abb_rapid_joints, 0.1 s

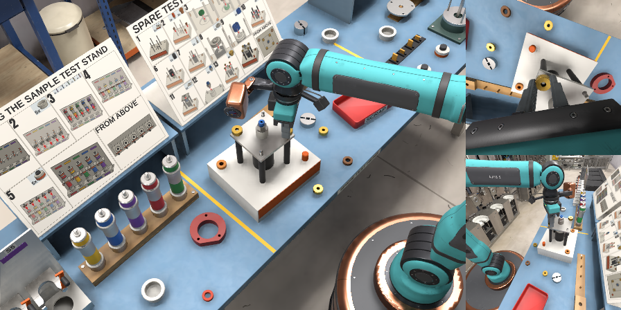R joints -5 -16 110 0 86 -10, 495 37 207, 0 0 -100, -26 96 0, 24. Camera 134 782 1216, 35 -49 -80, -86 -50 -7
MoveAbsJ [-5.0,-15.6,109.6,-0.1,85.9,-10.3], vmax, fine, tool0;
g_MoveTo 24.2;

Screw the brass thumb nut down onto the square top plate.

MoveAbsJ [-5.0,-15.6,109.5,-0.1,86.0,25.2], vmax, fine, tool0;
g_MoveTo 0.2;
